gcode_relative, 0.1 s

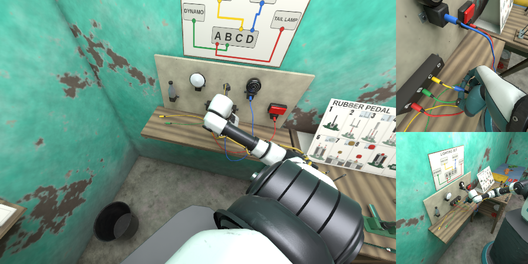R 370 -502 99, 53 -12 -84, -66 -67 -33, 0, tips 18 35 106, 20 56 108, 7 45 62, -10 43 56, -22 42 51. Base. Head -41 48. Camera 68 -57 639, 48 -43 -76, -65 -76 2

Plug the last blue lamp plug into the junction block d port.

G91 G1 X0.0 Y-12.9 Z-4.4 A1.4 B0.9 C-2.8 S0.0
